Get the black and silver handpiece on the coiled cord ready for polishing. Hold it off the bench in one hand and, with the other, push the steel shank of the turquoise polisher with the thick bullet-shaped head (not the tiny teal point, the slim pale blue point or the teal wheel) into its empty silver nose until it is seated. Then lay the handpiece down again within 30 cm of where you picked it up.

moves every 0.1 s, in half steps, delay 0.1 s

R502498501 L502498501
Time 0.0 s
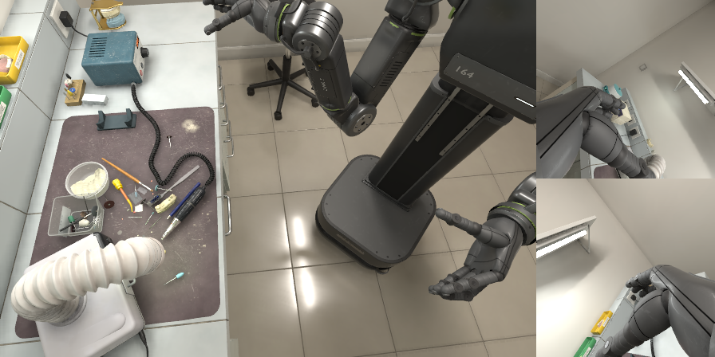C563 R475588377403513481480494598081t513490603i518589604m503590605r489590602l476588586e555652373 L562601274401487509511483598080t513510603i518411604m503411605r489410602l476412586e661655304

R502502501 L502502501
R502514501e500514500 L502514501e500514500
R502530501e500530500 L502530501e500530500
R502546501e502546500 L502548501e500546500
R500560502e507556504 L500560502e503554505
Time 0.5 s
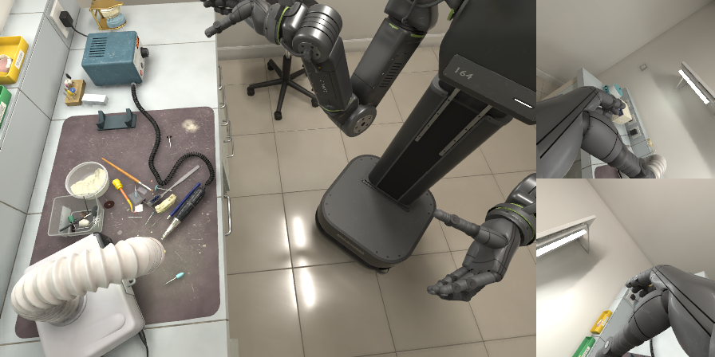C563 R475590377403513481480494598081t513490603i518589604m503590605r489590602l476588586e556654373 L562603274401487509511483598080t513510603i518411604m503411605r489410602l476412586e661656304

R500564502e510560506 L500564502e506556507
R502560501e507558504 L502560501e503556505
R502556501e502556501 L502554501e500554502
R502552501e500554500 L502552500e500554498
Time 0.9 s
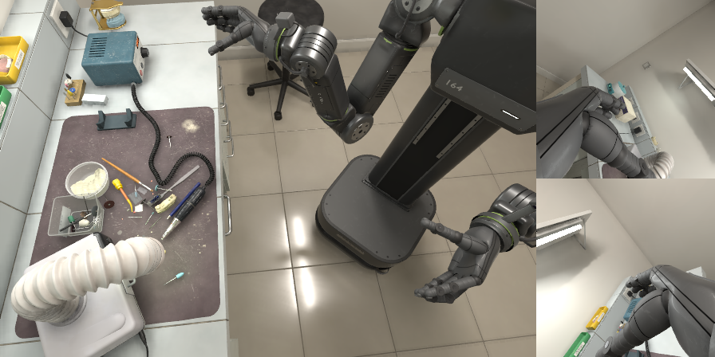C563 R475600377403513481480494598081t513490603i518589604m503590605r489590602l476588586e557663374 L562613274401487509511483598080t513510603i518411604m503411605r489410602l476412586e662665305

R502552501e498554499 L500552500e500554498
R502550501e498554499 L500552502e499554496
R502550501e498554499 L502552501e500554498
R502552501e500554498 L502552501e500554500
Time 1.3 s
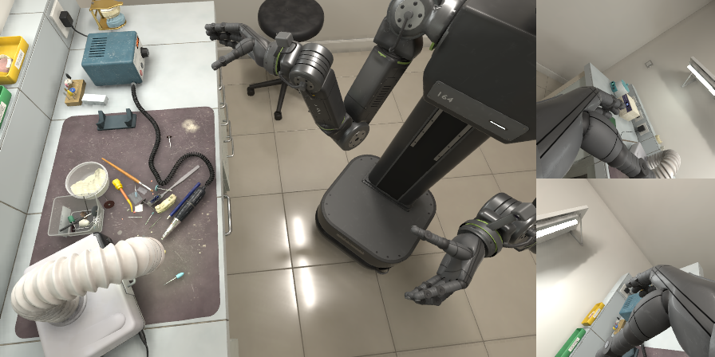C563 R475609377403513481480494598081t513490603i518589604m503590605r489590602l476588586e557672374 L561622274401487509511483598080t513510603i518411604m503411605r489410602l476412586e662674305

R500552502e500554498 L502552501e500554500
R500550502e497552497 L502548501e497554497
R500538500e488546493 L502538501e491550490
R502522500e488530493 Le491534490
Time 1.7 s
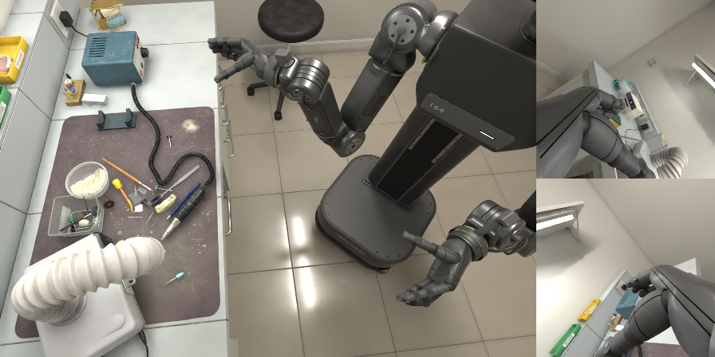C563 R475617377403513481480494598081t513490603i518589604m503590605r489590602l476588586e557680373 L562630274401487509511483598080t513510603i518411604m503411605r489410602l476412586e662683305

hold
hold
R503500503
hold
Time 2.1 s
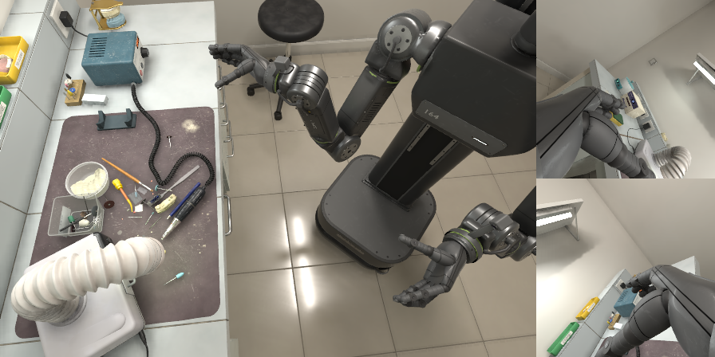C563 R475620377403513481480494598081t513490603i518589604m503590605r489590602l476588586e555684372 L562633274401487509511483598080t513510603i518411604m503411605r489410602l476412586e661687304

hold
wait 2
Ri499500500m500490501r500495501l500499500
Ri497500500m500463490r500472498l501485506 L500500502
Ri496500500m501450470r501448478l504459500
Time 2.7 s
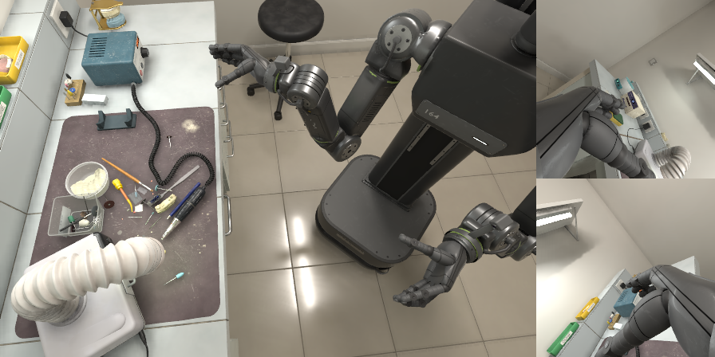C563 R475620377403513481480494598081t513490603i518589604m503588605r489589602l476588586e555684373 L562633274401487509511483598080t513510603i518411604m503411605r489410602l476412586e661687304

Ri496500500m502461461r502452460l506447479
Rm502481469r501472457l504461462
Rl502484466
Rm500498494r501499492l500499481
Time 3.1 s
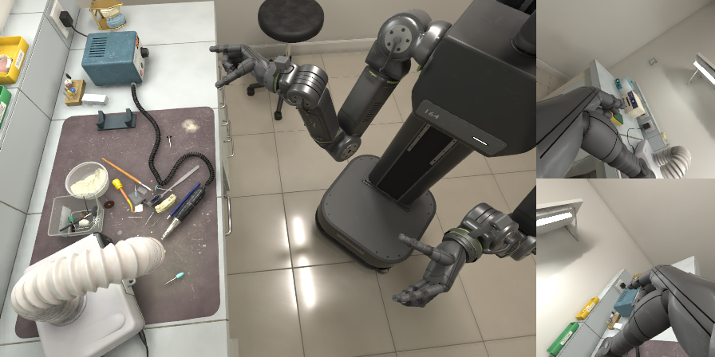C563 R475620377403513481480494598061t513490603i513588604m505538570r491534567l482534570e555684373 L561633274401487509511483598080t513510603i518411604m503411605r489410602l476412586e661687304

Rm500500496r500500498l501500496
Rr500500498l501500498
Rr500500498l500500498 Li499500500m500510501r500506501l500501500
Rr500500498 Li497500500m500536490r500528499l501515506
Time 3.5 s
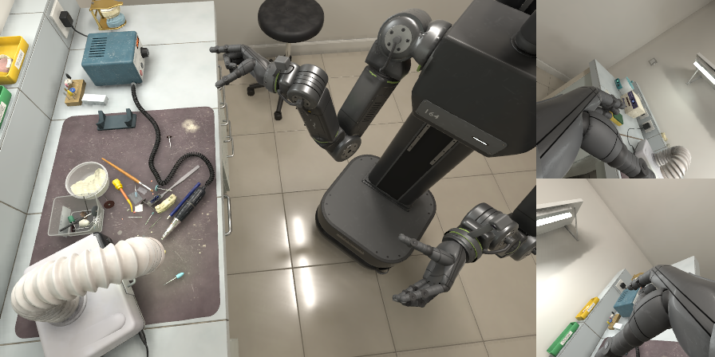C563 R475620377403513481480494598060t513489603i513588604m505537563r491534558l482532553e555684373 L561633274401487509511483598080t513510603i518411604m503411605r489410602l476412586e661687304

Li496500500m501550470r501552479l504541500
Li496500500m502539461r502549457l506553479
Lm502519469r501529458l504539462
Lr500507475l502516466
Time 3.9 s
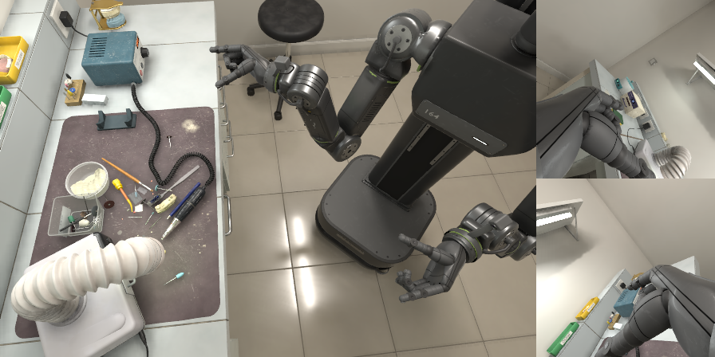C563 R475620377403513481480494598061t513489603i513588604m505537563r492534556l482533550e555684373 L561633274401487509511483598063t513510603i514411604m504459580r491460584l480451587e661687304

Lm500502494r501500490l500502481
Lm500501496l501500496
R500500498502498501500t500505501i500495501 Lm500500497r500499497l501500498
R494504491505490505500t500509500i500490496 Lr500500499l501500498
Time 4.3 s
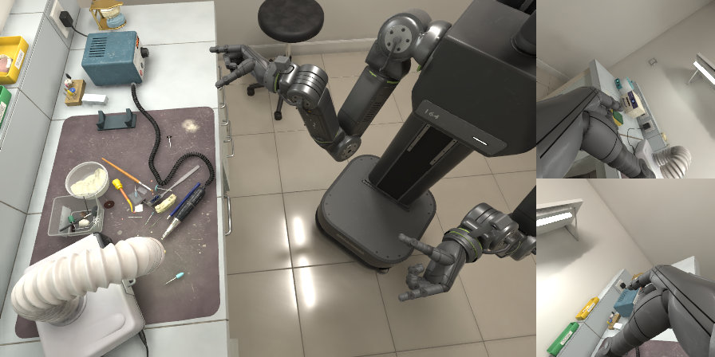C563 R475620377403513481480494598061t513489603i513588604m505537563r492534556l482533550e555684373 L561633274401487509511483598060t513511603i513412604m505464564r491467557l482468552e661687304

R486510483513482509500t500511496i500488492 Lr500500499l500500498
R477514473520474516500t500513489i500491489
R473518465525470519500t500512487i500491488e508524591
R473522457528466522500t500511490i500490493e497518620 Ll500499499
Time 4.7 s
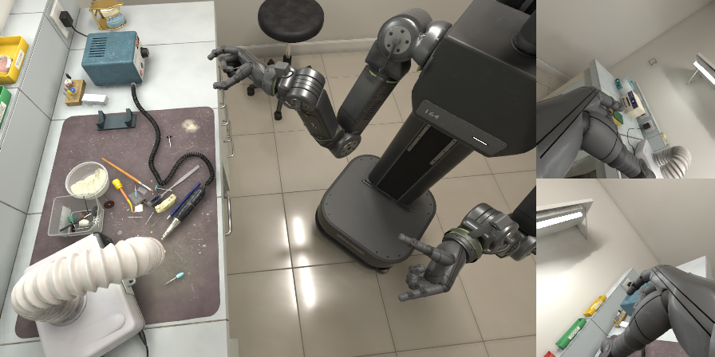C563 R473621375404510474473488596041t513502600i513574598m505537563r492534556l482533550e556686378 L562633274401487509511483598060t513511603i513412604m505463562r492467556l482468551e661687304

R474526453530466521500t501511495i501489496e487510633
R477528450530466523500t501510498i501490499
R479528448532466523500t501511499i500495500
R480530445533468525500i501495500
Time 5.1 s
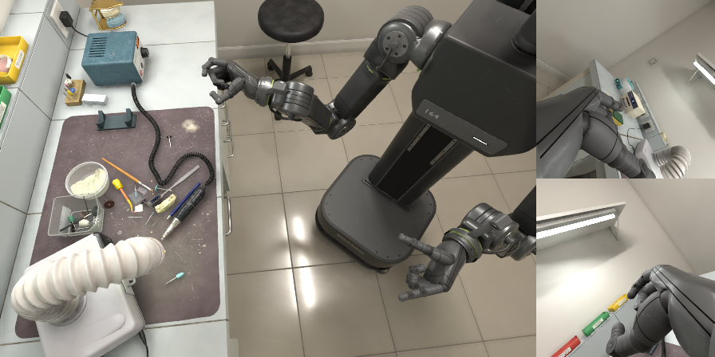C563 R468625367409504459460469586021t514516591i514561591m505537563r492534556l482533550e555689397 L561633274401487509511483598060t513511603i513412604m505463562r492467555l482467550e661687304

R482530443535468524500t500499500i500499500e486488578
R483532440535470524500t500500499i501493498m500500498r500500498l501500498e483486566
R485532440535472524500t500497500i500498500m500499500r500500499l501500500e482484554
R489534437535472526500t500502500m500499500r500500501e486486536
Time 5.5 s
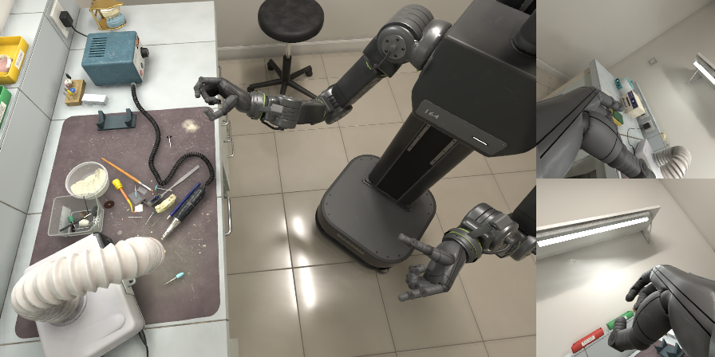C563 R465630357417501444452448570015t514520590i514557591m505537562r492534555l482533550e554687409 L561633274401487509511483598060t513511603i513412604m505463562r492467555l482467550e661687304

R491534436535474526500t500504500i500497500r500500501
R492536436537476526500t501511497i502490496m500500498r500501498l500500498
R492536434537476526500t500501500i500500501m500501500r500501500l499500500
R494534434540478527500t500499501i499504501r500500501l500500501
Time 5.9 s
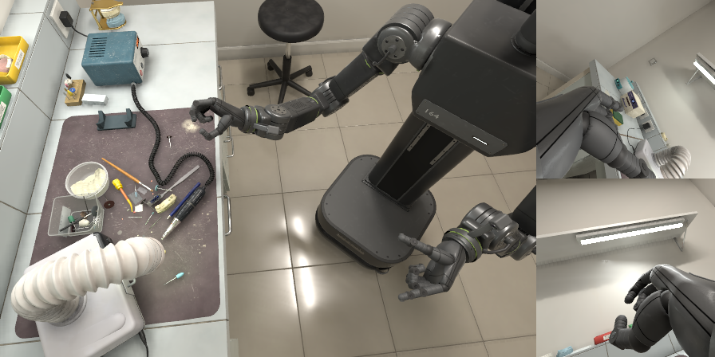C563 R463636346425502434452429551007t514524590i515552590m505536562r492534555l482533550e552685413 L561633274401487509511483598060t513511603i513412604m505463562r492467555l482467550e661687304

R496534433540478527500r500500501l500500501
R498536433541480525500
R498538433541480525500
R498538433541482525500
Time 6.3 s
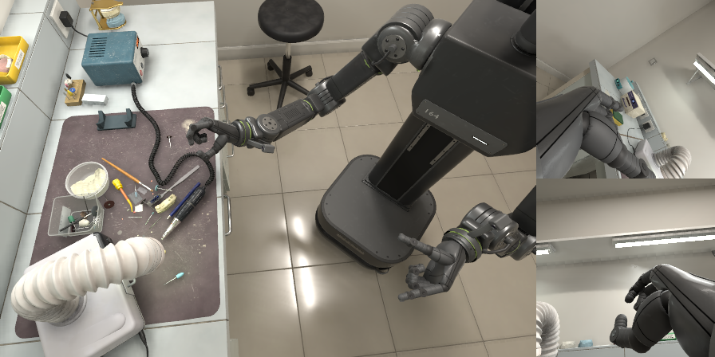C563 R462641335433506426460413529010t514524591i514556591m505537562r492534555l482533550e549684412 L561633274401487509511483598060t513511603i513412604m505463562r492467555l482467550e661687304

R500536432541482525500
R500534434543482524500
R502534434543484524500
R503534435545486524500
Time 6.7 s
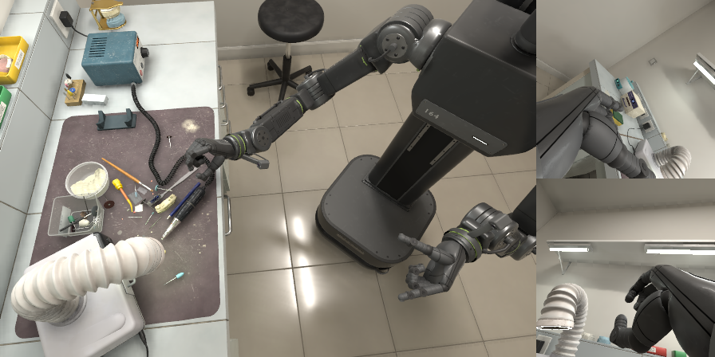C563 R462648324439515422471404504011t514523591i514556591m505537562r492534555l482533550e539678415 L561633274401487509511483598060t513511603i513412604m505463562r492467555l482467550e661687304

R503534437545486524500
R503534437545486522500
R504532439545486522500
R506532439546486522500
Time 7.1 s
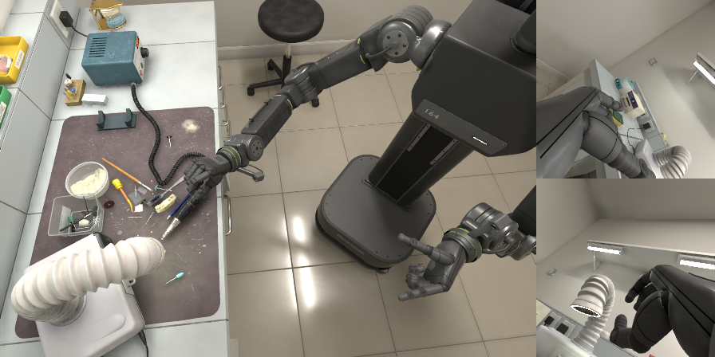C563 R462655313442526423484404479011t514523591i514556591m505537562r492534555l482533550e530672415 L561633274401487509511483598060t513511603i513412604m505463562r492467555l482467550e661687304

R506530441546488522500
R507528443546488520500
R505528445547488517500
R506526447547488517500
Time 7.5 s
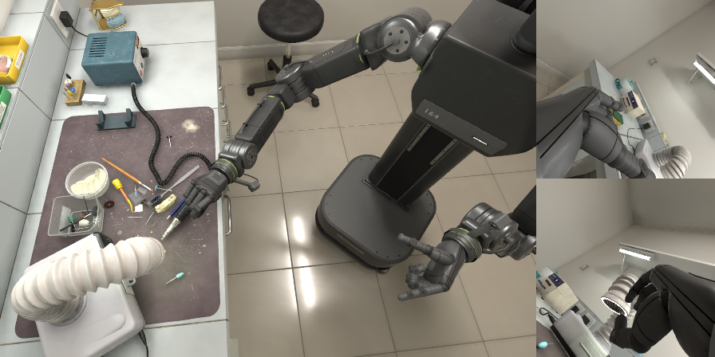C563 R463661304444539427497411455011t514523591i514556591m505537562r492534555l482533550e523667411 L561633274401487509511483598060t513511603i513412604m505463562r492467555l482467550e661687304

R504526450549490517500
R505524452549490517500
R505522452549490515500
R506522455548490513500e477476450
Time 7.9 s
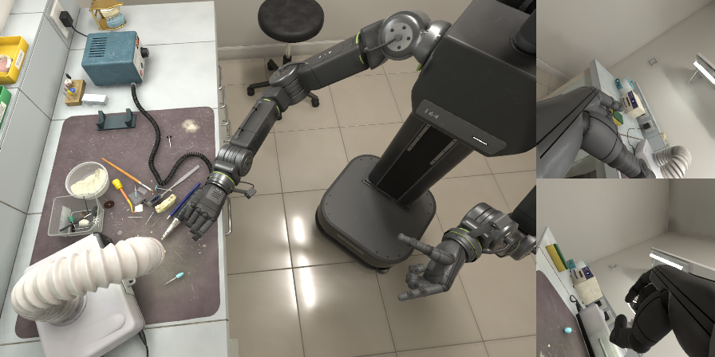C563 R463666295443552436508426433011t514523591i514556591m505537562r492534555l482533550e519663405 L561633274401487509511483598060t513511603i513412604m505463562r492467555l482467550e661687304

R504520458548490511500e479476448
R503520462548490511500
R504518464549490508500
R503516468549490508500
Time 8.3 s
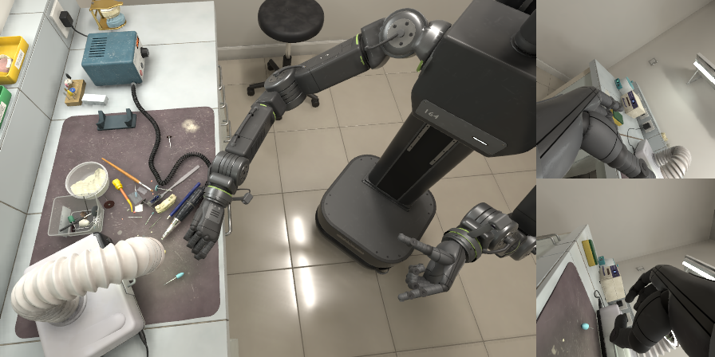C563 R463670288443564448517448416011t514523591i514556591m505537562r492534555l482533550e515659397 L561633274401487509511483598060t513511603i513412604m505463562r492467555l482467550e661687304

R501514471549490506500
R500514473549490506500
R500512475548490505500
R499510480546492503500
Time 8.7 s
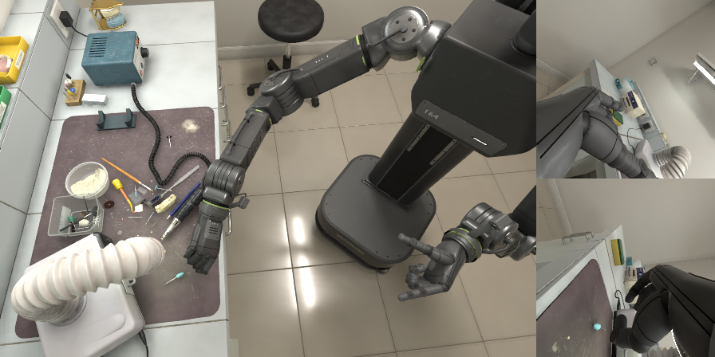C563 R463674284442573464524473407011t514523591i514556591m505537562r492534555l482533550e512653388 L561633274401487509511483598060t513511603i513412604m505463562r492467555l482467550e661687304

R496510484539494501500
R489512488529496501500
R486512493518496500500
R491508496510498500500
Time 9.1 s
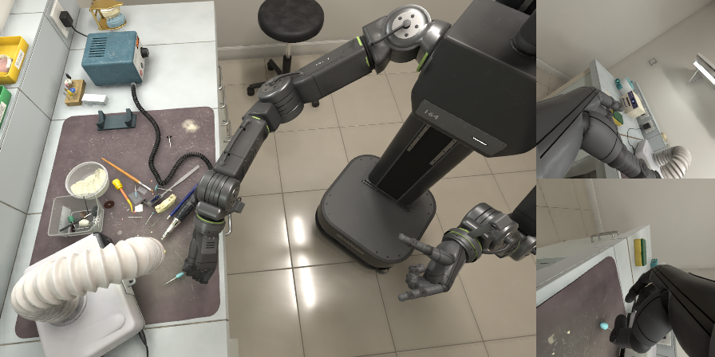C563 R462677281442579480528496404011t514523591i514556591m505537562r492534555l482533550e511647378 L561633274401487509511483598060t513511603i513412604m505463562r492467555l482467550e661687304

hold
hold
R502498501
hold
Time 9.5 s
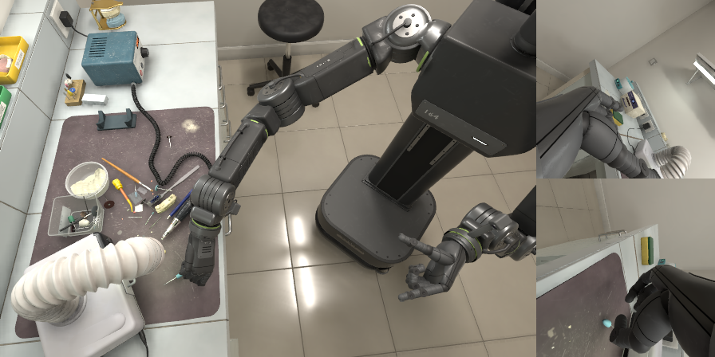C563 R460678281442580483529500404011t514523591i514556591m505537562r492534555l482533550e512646375 L561633274401487509511483598060t513511603i513412604m505463562r492467555l482467550e661687304

hold
hold
hold
R505496503
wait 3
R496502499
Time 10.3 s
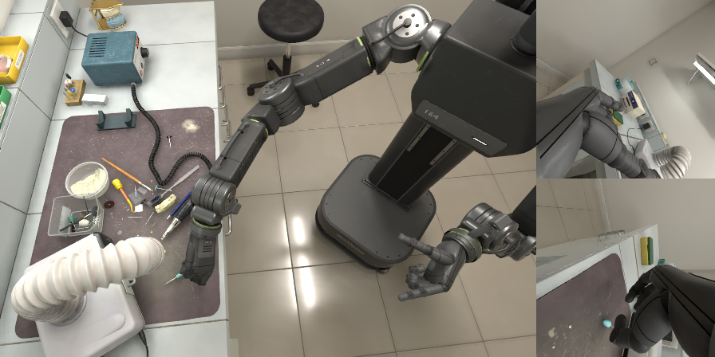C563 R461678281442580483529500404011t514523591i514556591m505537562r492534555l482533550e512646376 L561633274401487509511483598060t513511603i513412604m505463562r492467555l482467550e661687304

R489506497
R482512494
R476516494
R471520493
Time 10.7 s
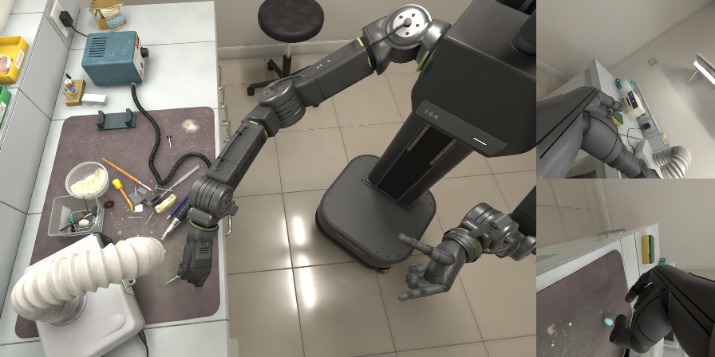C563 R458679280443580483529500404011t514523591i514556591m505537562r492534555l482533550e512646374 L561633274401487509511483598060t513511603i513412604m505463562r492467555l482467550e661687304

R471522493
R471522493
R473522492
R478518493
